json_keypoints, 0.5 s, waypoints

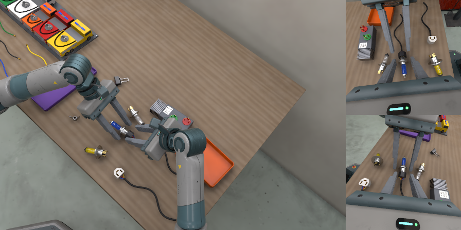R 609 -105 38, 1 70 -71, 100 0 1, 44. L 604 -56 27, 0 -57 -82, -100 0 0, 52. Camera 269 -356 973, 45 18 -88, 53 -84 10
{"right": {"points": [607.1, -189.2, 123.5, 576.5, -104.8, 37.6, 640.6, -105.1, 38.4]}, "left": {"points": [604.1, 12.4, 125.5, 567.6, -56.1, 27.2, 639.7, -56.2, 26.9]}}

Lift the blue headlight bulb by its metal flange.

{"right": {"points": [607.6, -188.8, 123.7, 576.8, -104.3, 38.0, 640.9, -104.6, 38.7]}, "left": {"points": [604.1, 15.5, 135.1, 567.8, -53.0, 36.7, 639.8, -53.0, 36.5]}}
